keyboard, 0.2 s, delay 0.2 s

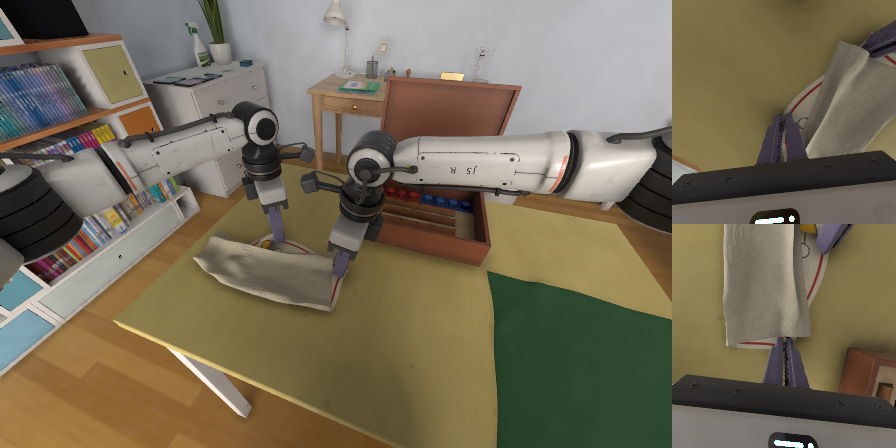R 9 418 329, -16 99 6, 33 0 94, 4. L -135 415 425, 0 100 0, 39 0 -92, 8. Base. Head 0 42. Camera 433, 0 67 74, 100 0 0

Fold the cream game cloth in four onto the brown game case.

R> d1 r9 s1 x4 L> a1 r8 x3
